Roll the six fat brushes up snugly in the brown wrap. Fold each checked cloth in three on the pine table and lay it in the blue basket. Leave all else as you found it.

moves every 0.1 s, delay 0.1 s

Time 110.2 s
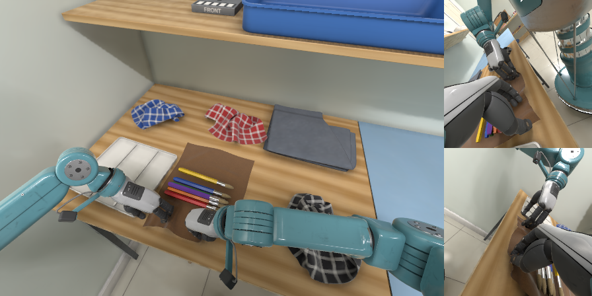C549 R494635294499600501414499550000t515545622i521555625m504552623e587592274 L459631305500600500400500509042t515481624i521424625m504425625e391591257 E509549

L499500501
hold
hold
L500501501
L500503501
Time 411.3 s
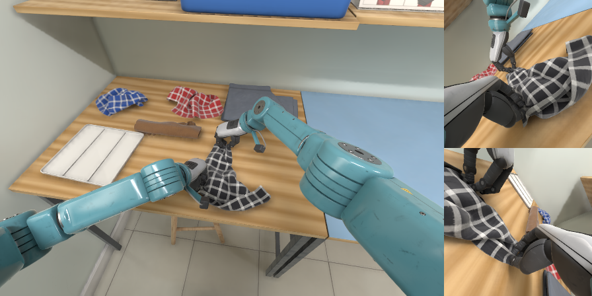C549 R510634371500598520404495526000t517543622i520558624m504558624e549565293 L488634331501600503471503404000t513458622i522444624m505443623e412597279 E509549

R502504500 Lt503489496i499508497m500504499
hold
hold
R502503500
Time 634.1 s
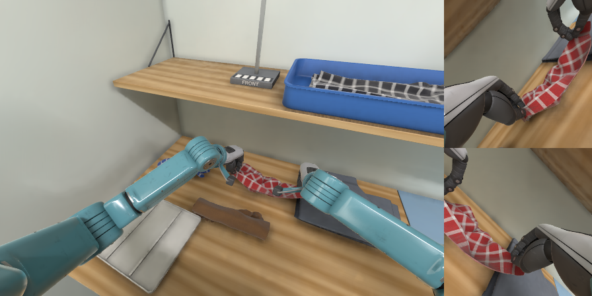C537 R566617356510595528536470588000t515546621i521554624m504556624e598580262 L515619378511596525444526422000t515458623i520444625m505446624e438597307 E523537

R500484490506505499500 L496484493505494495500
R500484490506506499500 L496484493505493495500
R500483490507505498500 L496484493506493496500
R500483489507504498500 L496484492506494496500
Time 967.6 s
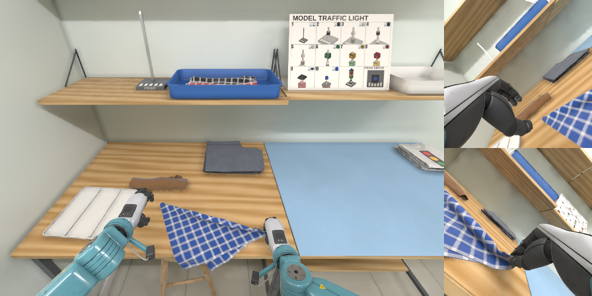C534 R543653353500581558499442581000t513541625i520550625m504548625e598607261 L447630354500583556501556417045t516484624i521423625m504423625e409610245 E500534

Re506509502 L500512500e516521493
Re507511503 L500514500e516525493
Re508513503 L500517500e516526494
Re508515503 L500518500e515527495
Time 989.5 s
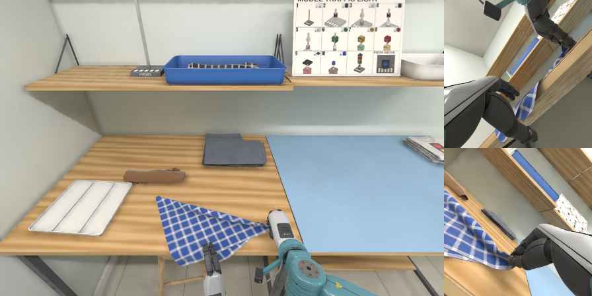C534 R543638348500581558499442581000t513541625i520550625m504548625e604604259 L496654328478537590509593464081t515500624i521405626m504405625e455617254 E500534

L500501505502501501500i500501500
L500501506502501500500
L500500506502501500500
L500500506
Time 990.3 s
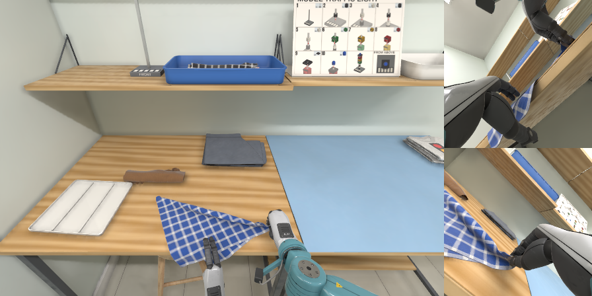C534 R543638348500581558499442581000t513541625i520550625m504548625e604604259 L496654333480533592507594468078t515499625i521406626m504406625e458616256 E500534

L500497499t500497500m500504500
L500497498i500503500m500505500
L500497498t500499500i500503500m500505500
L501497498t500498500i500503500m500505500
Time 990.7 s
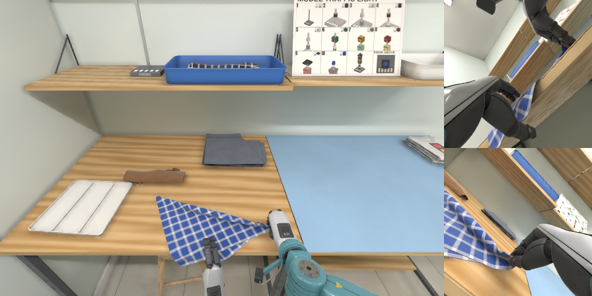C534 R543638348500581558499442581000t513541625i520550625m504548625e604604259 L496653332480532593506595468070t515495625i521410626m504411625e456616256 E500534

L500497499501500500500i500503500m500504500
L500497499i500503500m500505500
L500497499t500498500i500503500m500504500
L500498499t500495500i500506500m500505500
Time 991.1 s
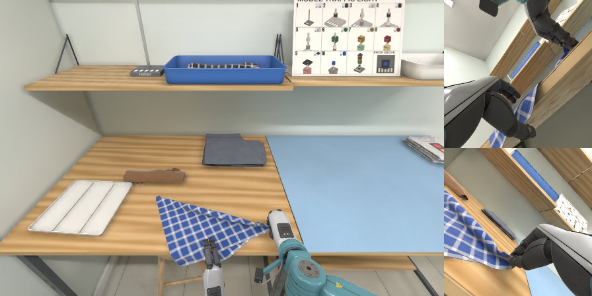C534 R543638348500581558499442581000t513541625i520550625m504548625e604604259 L496652332480531593506595469064t515494625i521413626m504416626e455616256 E500534

L500498499t500492500i500503500
L500497499501500500500t500498500i500503500
L500498499t500498500i500504500
Lt500501500i500500499m500501500
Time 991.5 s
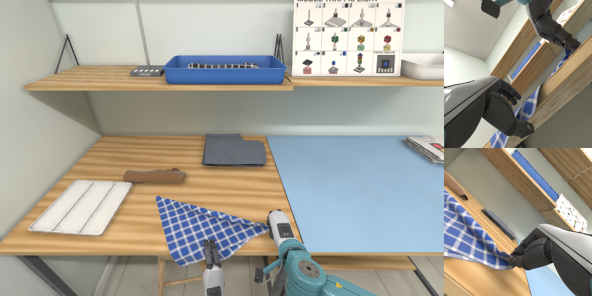C534 R543638348500581558499442581000t513541625i520550625m504548625e604604259 L496651331480531593506595470054t515488625i521419626m504420626e455616256 E500534

Lt500496499i500502499m500503499
Lt500499500i500502500m500501500
Lt500498500m500502500
Lm500499500
R500499500
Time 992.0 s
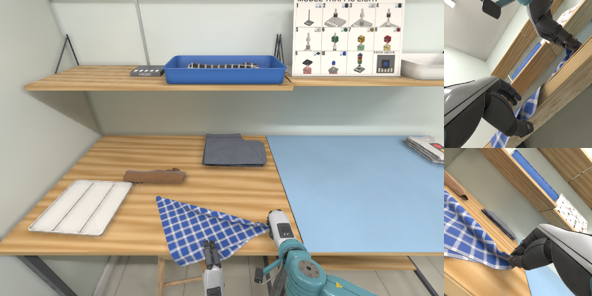C534 R543638348500581558499442581000t513541625i520550625m504548625e604604259 L496651331480531593506595470050t515486625i521421625m504422625e455616256 E500534

L500499500e496502503
R500499500e503505502 Le491507505
Re504509503 L500499500e487513505
Re505512504 Le485517504
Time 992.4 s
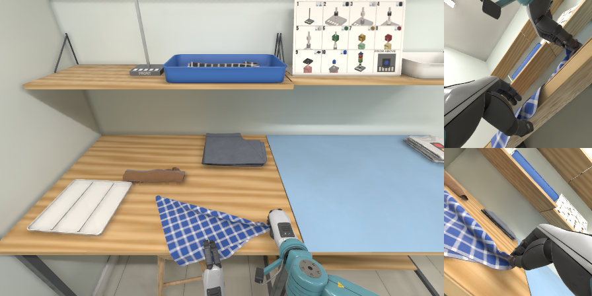C534 R543635346500581558499442581000t513541625i520550625m504548625e605603258 L497647330480531593506595470050t515486625i521421626m504421625e452616256 E500534

Re505514505 Le484519505
Re506514506 Le485519506
Re505514506 Le487518506
Re504513505 L500500500e490516504
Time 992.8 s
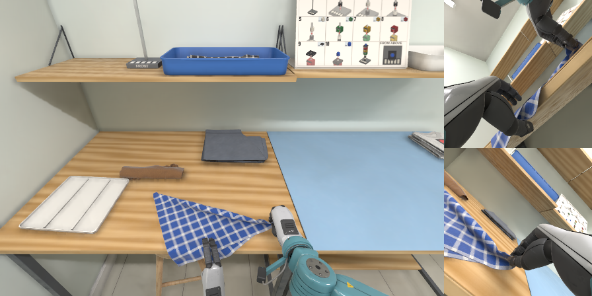C534 R543628343500581558499442581000t513541625i520550625m504548625e607602258 L497640327480531593506595470050t515486625i521421626m504421625e445617255 E500534

R500500500e503510504 L500501500e493513503
R500501500e502506502 Le496508502
hold
hold
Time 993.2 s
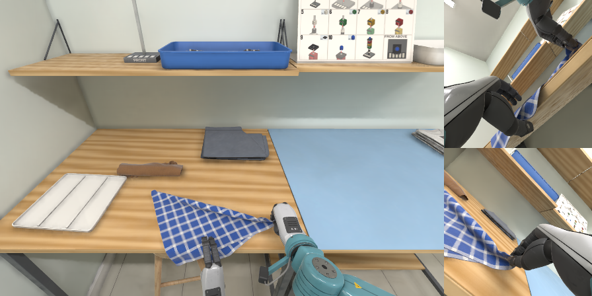C534 R543624342500581558499442581000t513541625i520550625m504548625e608602258 L497637326480531593506595470050t515486625i521421626m504421625e443617255 E500534

hold
hold
L500501500t500502500i500497500m500497500
L500502500501501500500
L499503500503502500500t500503500i500497500m500497500
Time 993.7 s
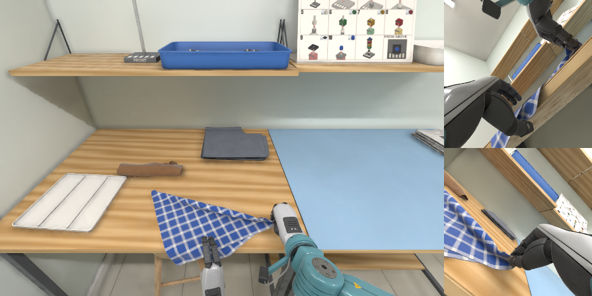C534 R543624342500581558499442581000t513541625i520550625m504548625e608602258 L497637326481530594506596471054t515487625i521419626m504419625e443617255 E500534

L499504501504502501500t500504500i500497500m500497500
L500504501503502501500i500497500m500497500
L500504500503502501500t500504500i500496500m500496500
L500504500503502500500
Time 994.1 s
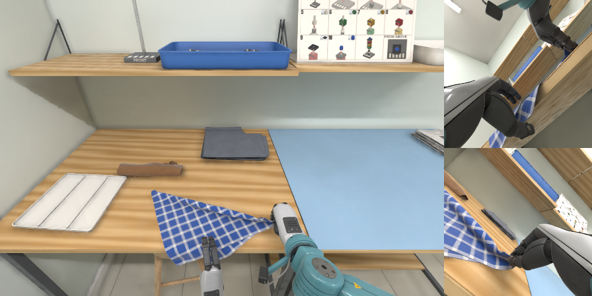C534 R543624342500581558499442581000t513541625i520550625m504548625e608602258 L496639326484524596504597476062t515491625i521415626m504415625e444617255 E500534

L500504500503501500500t500505500i500495500m500495500
L500504501503501500500i500497500m500497500
L500503503503502501500
L499501505503502501500
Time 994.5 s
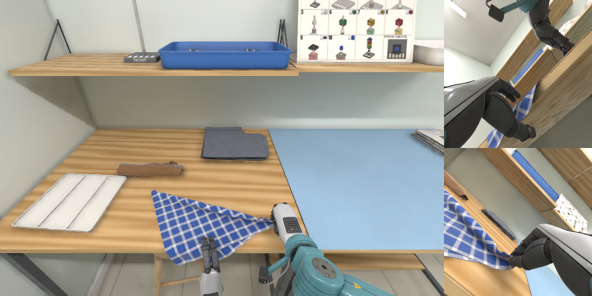C534 R543624342500581558499442581000t513541625i520550625m504548625e608602258 L496640327485520597503598480069t515495625i521411626m504411625e446616256 E500534

L499501505503501500500
L499501505503501500500
L500500506503502500500
L500500506502502501500
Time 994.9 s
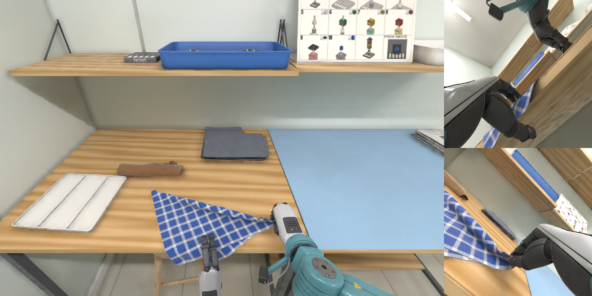C534 R543624342500581558499442581000t513541625i520550625m504548625e608602258 L496640329488516598502599484069t515496625i521411626m504411625e447616257 E500534

L499501506502501501500m500501500
L499501505503501500500t500496500i500503500m500502500
L500500504t500497500m500503501
L500499502501501500500m500502500
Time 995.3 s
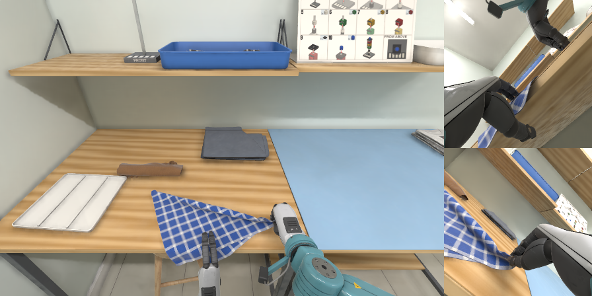C534 R543624342500581558499442581000t513541625i520550625m504548625e608602258 L496640331489512599502599488065t515493625i521413626m504413625e449615258 E500534

L500498500t500498500i500502500m500502500
L499498499t500501500i500501500
L500498499t500497500i500504500m500505500
L500498499i500504500
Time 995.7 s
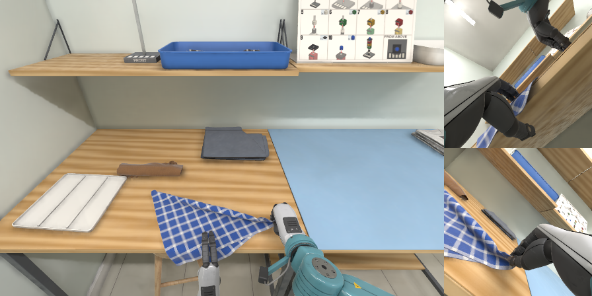C534 R543624342500581558499442581000t513541625i520550625m504548625e608602258 L496639331490512599501599488062t515492625i521416626m504416625e447615258 E500534

L500497499t500493500i500504500m500505500
L500497499t500497500i500505500m500504500
L500497499t500497500i500505500m500505500
L500497499t500497500i500505500m500504500
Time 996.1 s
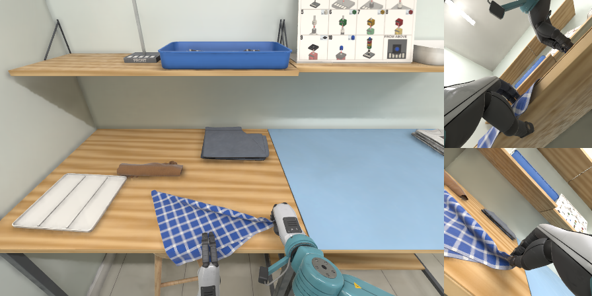C534 R543624342500581558499442581000t513541625i520550625m504548625e608602258 L496638330490512599501599488050t515487625i521422626m504423625e446615258 E500534

hold
Lt500496500
Lt500499500i500502500
Lt500495499i500505499m500503499
Lt500498500i501500500m500501500
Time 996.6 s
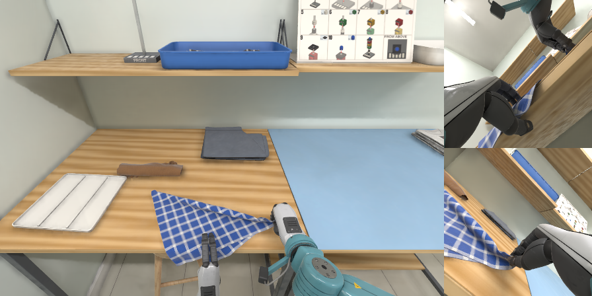C534 R543624342500581558499442581000t513541625i520550625m504548625e608602258 L496637330490512599501599488043t516483625i521426625m504425625e446615258 E500534

L500500499i500498500m500499500
L500500497
L500500494499499500500
L501500494
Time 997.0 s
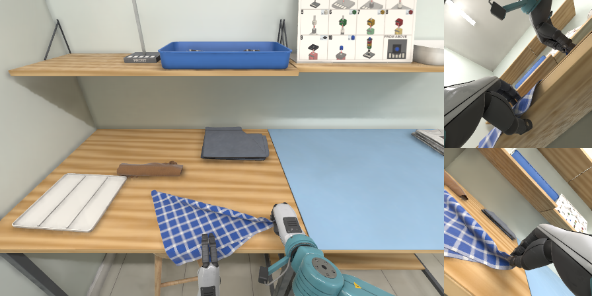C534 R543624342500581558499442581000t513541625i520550625m504548625e608602258 L496637329489513599501599488043t516482625i521425625m504424625e445616258 E500534

L501500494
L501499494m500501500
L501499494
L501499494499500500500
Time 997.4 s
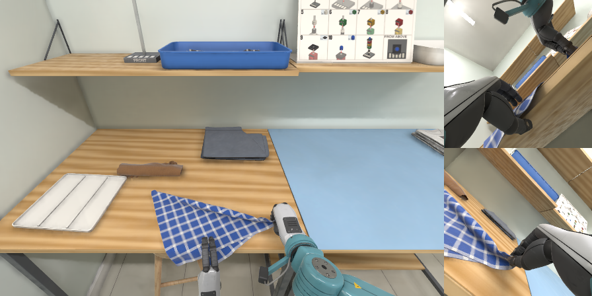C534 R543624342500581558499442581000t513541625i520550625m504548625e608602258 L496637327489513599502599487043t516482625i521425625m504424625e445616257 E500534

L501500494
L500500495t500499499i500501500
L500499495500499500500
L501499494
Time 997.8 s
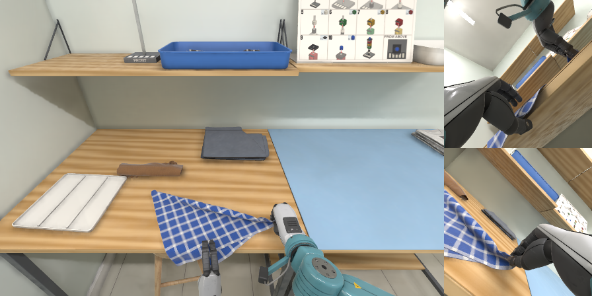C534 R543624342500581558499442581000t513541625i520550625m504548625e608602258 L497637324488514598502599486041t516481624i521425625m504425625e444616255 E500534

L501499494
L501500494499500500500
L500500494
L500499494
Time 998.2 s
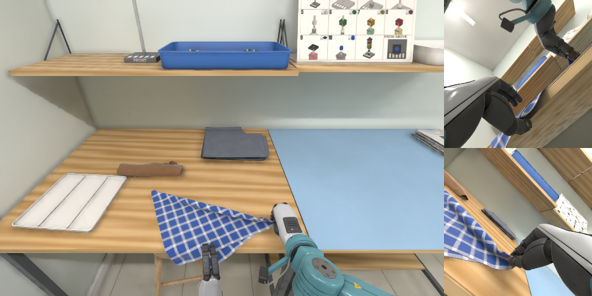C534 R543624342500581558499442581000t513541625i520550625m504548625e608602258 L497637322488515598502599485041t516481624i521425625m504425625e443617254 E500534

hold
hold
hold
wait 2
L501499499499499500500t500499500i500501500m500502500
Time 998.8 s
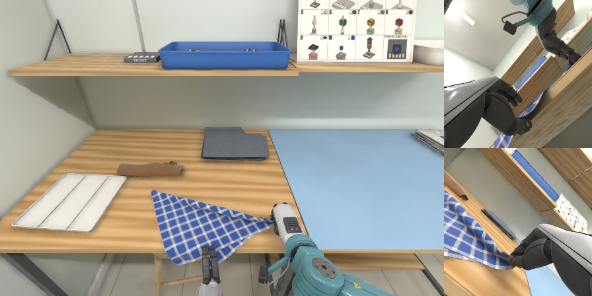C534 R543624342500581558499442581000t513541625i520550625m504548625e608602258 L497636321488515598502599485041t516481624i521425625m504425625e443617254 E500534

L501497497499498499500t500498500i500502500m500501500
L500497497499498499500t500493499i500505499m500502499
L500497497499498500500t500497500i500504500m500504500
L501497497t499497500
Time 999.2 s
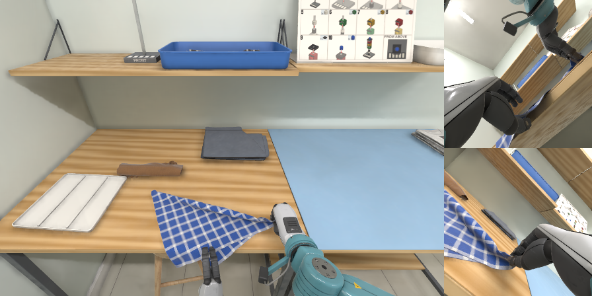C534 R543624342500581558499442581000t513541625i520550625m504548625e608602258 L497635319485517597503599484033t516477624i521430625m504429625e443617253 E500534

L501497497499499500500t500499500m500500501
L501499498499499500500t500501500i500501500m500501500
L501501499499499500500t500497501i500505500m500505500
L500501499499499500500m500505500
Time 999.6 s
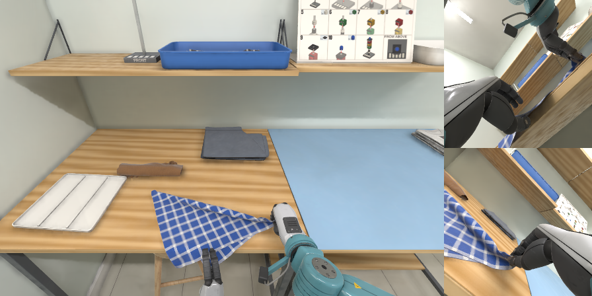C534 R543624342500581558499442581000t513541625i520550625m504548625e608602258 L498635319484518597503598482030t515476624i521432625m504431625e443618252 E500534

L500501499i500505500m500505500
L500501499499499499500t500495500i500503500m500504500
Lt500497500m500501500
L500501500499499500500t500492498i500504499m500502499
